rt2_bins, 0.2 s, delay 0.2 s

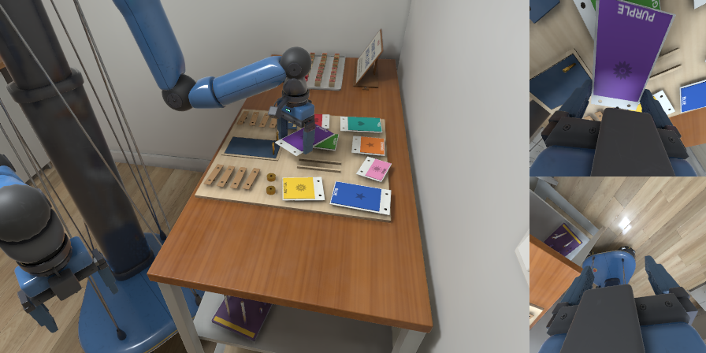R 474 -166 90, 0 0 -100, 0 -100 0, 94. L 370 458 79, 0 0 -100, 100 -2 0, 89. Base. Camera 940 -117 626, -60 48 -64, 66 75 -5

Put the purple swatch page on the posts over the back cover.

0 128 128 128 128 128 128 0 115 125 128 128 128 204 26 128 128 128
